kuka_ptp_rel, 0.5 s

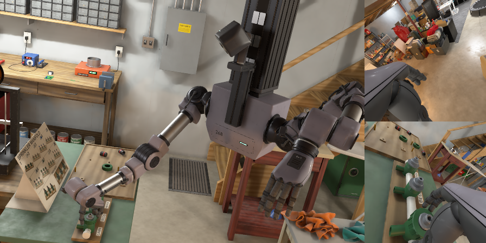R joints 44 6 32 -3 -112 168, 481 -379 84, 0 0 -100, -99 -11 0, 68, tips 15 5 124, 24 88 126, 5 89 125, -11 40 65, -27 38 59. L joints -23 143 74 -26 44 166, 592 425 634, 0 0 -100, -100 0 0, 96, tips 15 12 123, 26 -105 124, 5 -106 125, -16 -106 122, -40 -102 103. Torso joints 792. Base. Camera 1479 728 1148, -76 -54 -36, -62 77 16

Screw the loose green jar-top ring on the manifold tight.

R: PTP_REL {A1 -4.15, A2 -1.94, A3 6.43, A4 -8.50, A5 0.04, A6 -12.27}
R: GRIP(67.3)
R: SET_ring({ring_x 0.2, ring_y -0.3, ring_z 1.2})
